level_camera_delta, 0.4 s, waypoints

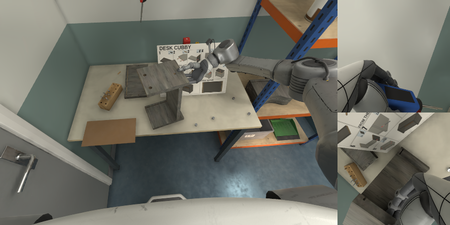R 46 500 542, -94 -9 -34, -9 100 -1, 15, tips 13 17 135, 23 47 130, 6 48 128, -11 50 127. L -84 189 676, -62 75 22, -12 18 -98, 35, tips 14 -24 133, 27 -74 136, 8 -75 136, -12 -68 132. Base. Head -5 56. Camera 1571, 0 83 56, 100 0 0

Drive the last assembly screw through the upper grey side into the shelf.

R501489498501500500504t500499499i500504500m500504500r500504500 L501499500500500500485t504442469i493538482m498521492r501507498 B500500500
